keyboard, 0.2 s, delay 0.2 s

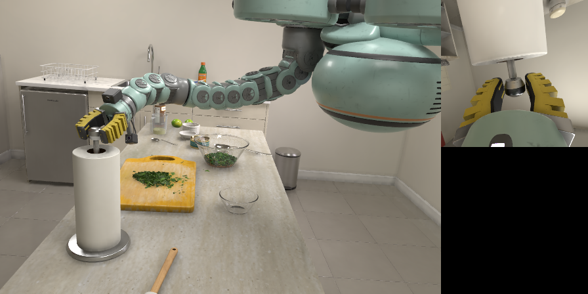R -258 225 773, -31 34 -89, 94 -1 -33, 37. Camera 504, 2 29 96, 100 -7 0

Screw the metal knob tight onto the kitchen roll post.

> x36
